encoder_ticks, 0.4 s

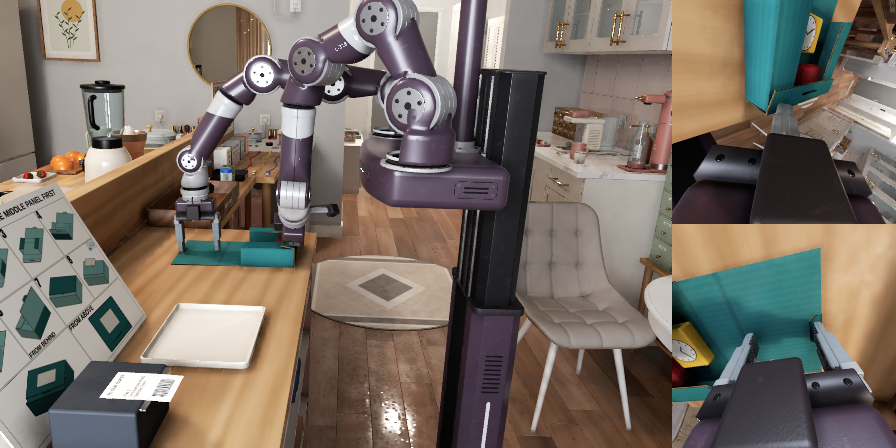R joints -1 84 -11 74 0 36 -90, 546 -177 22, -5 0 -100, 100 2 -5, 80. L joints -31 29 76 72 121 44 -88, 297 -111 64, 3 -71 -70, 0 -70 71, 0. Torso joints 901. Base. Camera 216 1204 498, -1 -96 -28, -100 0 4
2032,3007,1920,2888,2050,2456,1025,80,1692,2373,2916,2867,3423,2548,1052,0,901,0,0,2048

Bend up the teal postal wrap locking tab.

2033,2993,1904,2858,2050,2521,1023,88,1689,2384,2913,2861,3424,2540,1057,0,900,0,0,2048
